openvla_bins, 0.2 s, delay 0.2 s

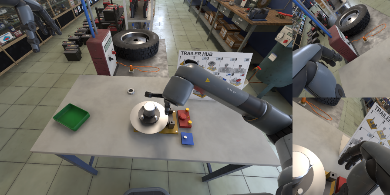R 104 34 572, 0 66 75, 29 -72 63, 67, tips 16 5 124, 27 88 125, 6 88 125, -13 40 67. L -314 -185 380, 0 66 75, 4 75 -66, 96, tips 17 13 122, 29 -106 123, 6 -107 125, -18 -107 121. Head -2 49. Camera 1480, 0 -66 -75

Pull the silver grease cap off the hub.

103 125 130 128 133 134 177 128 128 128 128 128 128 128 128 128 128 128 128 128 128 128 128 128 128 255 128 128 128 128 128 128 128 128 128 128 128 128 128 128
